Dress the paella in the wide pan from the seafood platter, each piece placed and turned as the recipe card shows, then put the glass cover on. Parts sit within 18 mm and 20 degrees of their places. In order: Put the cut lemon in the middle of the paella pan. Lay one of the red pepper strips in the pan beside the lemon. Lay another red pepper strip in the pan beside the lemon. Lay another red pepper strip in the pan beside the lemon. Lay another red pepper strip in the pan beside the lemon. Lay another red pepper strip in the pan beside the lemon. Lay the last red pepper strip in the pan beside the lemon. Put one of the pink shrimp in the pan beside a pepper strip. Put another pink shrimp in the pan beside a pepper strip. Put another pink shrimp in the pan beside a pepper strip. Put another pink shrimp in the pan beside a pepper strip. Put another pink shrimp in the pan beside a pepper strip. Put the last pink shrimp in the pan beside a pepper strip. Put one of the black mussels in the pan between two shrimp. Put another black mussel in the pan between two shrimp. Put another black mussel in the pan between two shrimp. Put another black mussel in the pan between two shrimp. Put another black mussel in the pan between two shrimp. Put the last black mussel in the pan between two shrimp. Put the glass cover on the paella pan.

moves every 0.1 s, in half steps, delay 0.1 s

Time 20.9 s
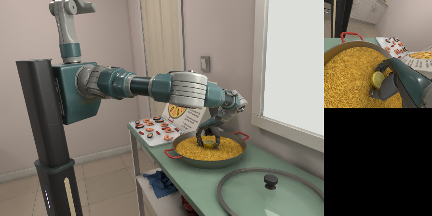C516 R545609476499600500422499562056t515511624i524582626m506582625r490541564l478539559e516535407

R484458511500492500500
R464464531500478500500
R442476552500468500500
R426484564500466500500
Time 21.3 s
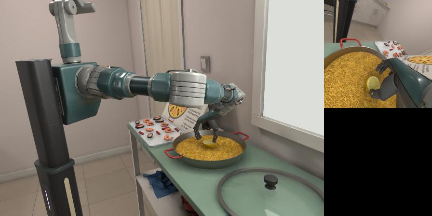C516 R540602481500600500416499554056t515511624i524582626m506582625r490541566l478539559e517535409

R418488570500466500500
R415492570500466500500
R414496571500466500500
R415498573500466500500
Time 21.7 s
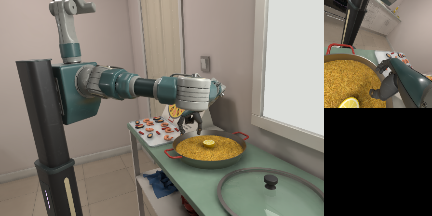C516 R523600496500600500405500531056t515511624i524582626m506582625r490541566l478539559e522541419

R415498573500466500500e527532577
R415498573500466500500e525528584
R414498571500466500500e520530591
R414500571501466502500e515530598
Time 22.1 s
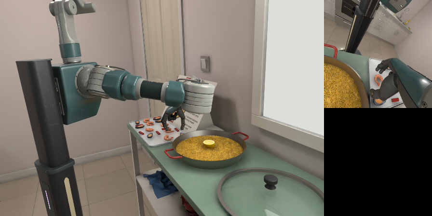C516 R506600512500600500400500507056t515511624i524582626m506582625r490541566l478539559e527548437

R415500573501466502500
R416500572500468500500
R416502572500468500500
R415506570500466500500
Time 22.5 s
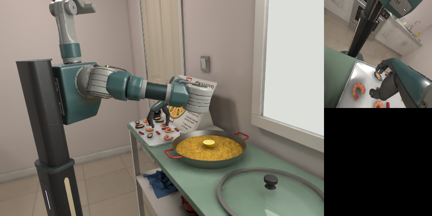C516 R488600527500600500402500482056t515511624i524582626m506582625r490541566l478539559e528554461

R415514570500466500500e475518619
R420522569500466500500
R432532559503466500500
R449540541503466500500
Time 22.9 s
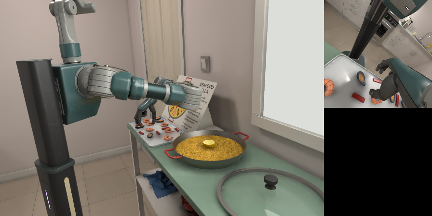C516 R471604542500600499409499458056t515511624i524582626m506582625r490541566l478539559e521559485

R469532522500476500500
R487516509500490500500
R496502501
hold
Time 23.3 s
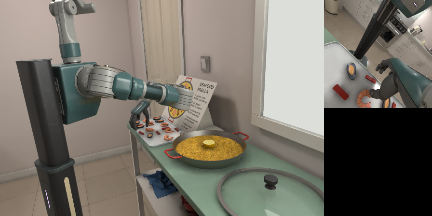C516 R466610547500600499416499445056t515511624i524582626m506582625r490541566l478539559e517561491

Rt500501500m500499500
R497500500t500506500i500494500m500494500
R499500498500498500500t500512500i500489500m500488500
Rt500512500i500488500m500488500
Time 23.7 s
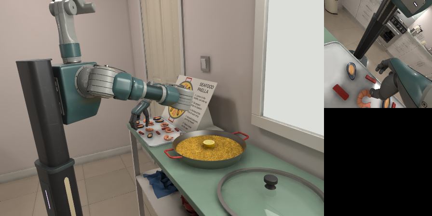C516 R466609547500600499417499445046t515516625i524577626m506576625r490541566l478539559e517561491

R499500498t500511500i500487500m500488500
R499502498t500509500i500494500m500495500
R500502497t500503500i500494500m500495500
R500502497502498499500t500504500
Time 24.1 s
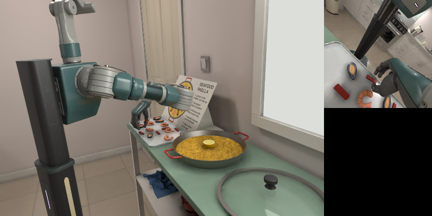C516 R467610546500600499417499445023t515528625i524566626m506566626r490541566l478539559e518561491

Rt500503499i499496499m500496499l501500500
R499500498t500502500i500499500m500499500
R499500498
R499500498i500501500
R499500498500498500500
